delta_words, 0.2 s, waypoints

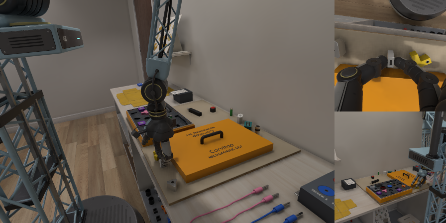R -56 438 590, -1 100 2, -44 -2 90, 10, tips 0 -17 176, 30 124 158, 0 17 178, -30 123 158. Base. Camera 1242, -3 39 92, 100 9 0

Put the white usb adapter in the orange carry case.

R up 5 close 10t500501500i500497502m500497499r500498502 B500500500
